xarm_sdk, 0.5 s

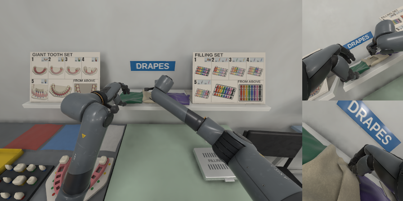R 816 -43 1129, 44 0 -90, 90 3 44, 0, tips 17 43 122, 24 52 125, 6 48 123, -14 43 57. L 598 123 1204, 60 -30 -74, -76 8 -65, 40, tips 17 -18 123, 26 -75 125, 6 -75 125, -13 -41 66. Base. Head 0 30. Camera 140 0 1452, 87 0 -50, 0 -100 0
right.set_servo_cartesian([815.5, -43.2, 1128.7, 154.0, 0.6, 91.6])
right.set_gripper_position(0)
right.move_thumb(16.5, 43.0, 122.3)
right.move_index(23.9, 51.7, 124.6)
right.move_middle(5.6, 48.2, 123.5)
right.move_ring(-13.5, 42.8, 56.5)
left.set_servo_cartesian([598.4, 123.1, 1204.1, -138.8, -10.2, -104.8])
left.set_gripper_position(357)
left.move_thumb(16.6, -18.2, 123.4)
left.move_index(26.1, -74.7, 124.8)
left.move_middle(5.6, -75.3, 124.5)
left.move_ring(-13.1, -40.7, 66.5)
base.move(0.0, 0.0, 0.0)
head.move(0.1, 29.9)

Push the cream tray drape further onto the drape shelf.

right.set_servo_cartesian([820.6, -43.3, 1131.5, 154.0, 0.6, 91.6])
right.move_thumb(18.8, 55.9, 117.0)
right.move_index(22.9, 43.1, 121.4)
right.move_middle(5.6, 42.3, 120.1)
right.move_ring(-13.4, 42.8, 56.4)
left.set_servo_cartesian([599.0, 123.0, 1203.8, -138.8, -10.2, -104.8])
left.set_gripper_position(356)
left.move_thumb(16.7, -18.1, 123.4)
left.move_index(26.2, -74.7, 124.8)
left.move_ring(-13.2, -40.7, 66.6)
